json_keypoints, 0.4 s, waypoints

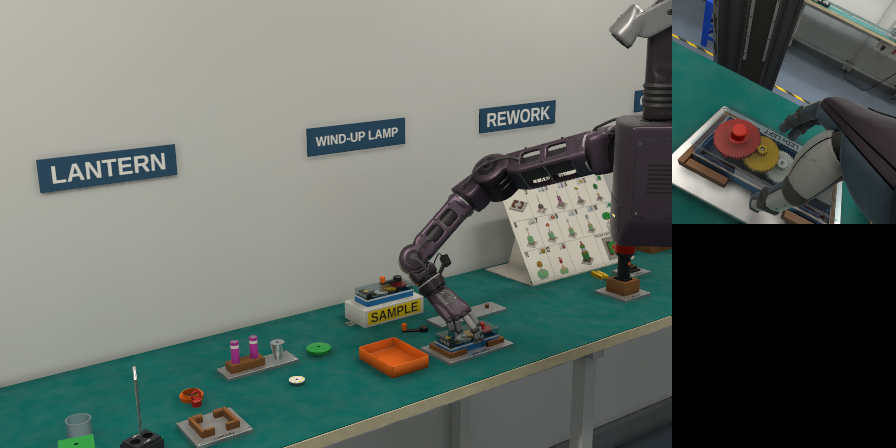R 407 -151 40, -24 -24 -94, -71 71 0, 67, tips 13 -1 105, 20 79 106, 6 79 105, -8 36 48, -19 34 44. Base. Camera 288 1548 737, 23 -94 -25, -97 -23 -3
{"arm": {"points": [436.5, -121.6, 152.6, 438.3, -181.6, 39.9, 376.4, -120.1, 39.9], "thumb": [13.4, -0.9, 104.5], "index": [20.1, 79.5, 105.6], "middle": [5.6, 78.5, 105.2], "ring": [-8.5, 36.1, 48.0], "little": [-19.0, 34.5, 43.7]}, "base": [0.0, 0.0, 0.000]}

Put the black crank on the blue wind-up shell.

{"arm": {"points": [436.1, -122.1, 164.9, 436.9, -181.7, 52.4, 377.0, -121.9, 52.2], "thumb": [13.0, 0.9, 104.5], "index": [20.1, 77.6, 105.6], "middle": [5.6, 78.6, 105.1], "ring": [-8.4, 35.1, 53.6], "little": [-17.8, 32.7, 47.7]}, "base": [-0.3, -0.7, -0.001]}
